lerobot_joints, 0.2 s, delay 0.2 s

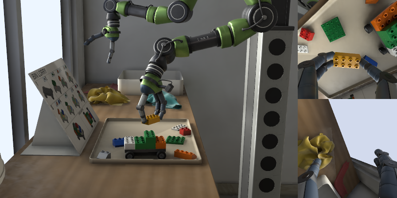R joints 18 17 83 6 -106 -4, 623 -369 253, 58 -5 -81, 78 -25 57, 126, tips 0 -75 146, 12 74 147, -12 74 147. L joints 3 -22 98 -35 -53 -116, 346 281 93, 0 -3 -100, 63 78 -2, 57, tips 0 36 144, 12 -38 147, -12 -38 147. Torso joints 815. Base. Camera 327 1616 453, 2 -98 -22, -100 -2 1
{"right_j1.pos": 18.4, "right_j2.pos": 17.4, "right_j3.pos": 83.1, "right_j4.pos": 6.2, "right_j5.pos": -105.6, "right_j6.pos": -3.9, "right_grip.pos": 100, "right_thumb_x.pos": 0.0, "right_thumb_y.pos": -74.9, "right_thumb_z.pos": 145.6, "right_index_x.pos": 11.5, "right_index_y.pos": 73.7, "right_index_z.pos": 146.7, "right_middle_x.pos": -11.5, "right_middle_y.pos": 73.7, "right_middle_z.pos": 146.7, "left_j1.pos": 3.1, "left_j2.pos": -21.7, "left_j3.pos": 98.1, "left_j4.pos": -34.9, "left_j5.pos": -52.9, "left_j6.pos": -116.0, "left_grip.pos": 45, "left_thumb_x.pos": 0.0, "left_thumb_y.pos": 35.8, "left_thumb_z.pos": 144.4, "left_index_x.pos": 11.5, "left_index_y.pos": -38.2, "left_index_z.pos": 146.5, "left_middle_x.pos": -11.5, "left_middle_y.pos": -37.9, "left_middle_z.pos": 146.7, "t1.pos": 815.3, "forward.pos": 0.0, "left.pos": 0.0, "turn_left.pos": 0.0}

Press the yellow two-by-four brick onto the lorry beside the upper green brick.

{"right_j1.pos": 18.4, "right_j2.pos": 17.4, "right_j3.pos": 83.2, "right_j4.pos": 6.2, "right_j5.pos": -105.6, "right_j6.pos": -3.9, "right_grip.pos": 100, "right_thumb_x.pos": 0.0, "right_thumb_y.pos": -74.8, "right_thumb_z.pos": 145.6, "right_index_x.pos": 11.5, "right_index_y.pos": 73.6, "right_index_z.pos": 146.8, "right_middle_x.pos": -11.5, "right_middle_y.pos": 73.6, "right_middle_z.pos": 146.8, "left_j1.pos": 19.9, "left_j2.pos": -9.9, "left_j3.pos": 91.6, "left_j4.pos": -38.2, "left_j5.pos": -67.9, "left_j6.pos": -104.1, "left_grip.pos": 34, "left_thumb_x.pos": 0.0, "left_thumb_y.pos": 1.9, "left_thumb_z.pos": 132.9, "left_index_x.pos": 11.5, "left_index_y.pos": -8.0, "left_index_z.pos": 138.7, "left_middle_x.pos": -11.5, "left_middle_y.pos": -7.7, "left_middle_z.pos": 138.8, "t1.pos": 815.2, "forward.pos": -0.1, "left.pos": 0.2, "turn_left.pos": 0.0}
